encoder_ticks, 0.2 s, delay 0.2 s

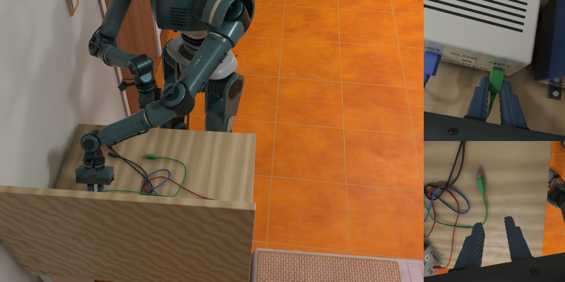R joints 44 -1 -70 101 -138 98 130, 331 126 967, 8 24 -97, -72 -66 -23, 29. L joints 66 10 -94 45 -138 65 92, 649 178 864, 42 35 -84, 62 -78 -1, 16. Torso joints 507. Base. Camera 969 1038 2162, -45 -45 -77, -69 73 -2
2553,2036,1251,3199,474,3163,3529,29,2800,2158,978,2559,479,2787,3092,16,507,0,0,2048

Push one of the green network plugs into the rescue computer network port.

2554,2035,1252,3194,475,3161,3527,29,2801,2147,982,2518,485,2769,3068,0,507,0,0,2048
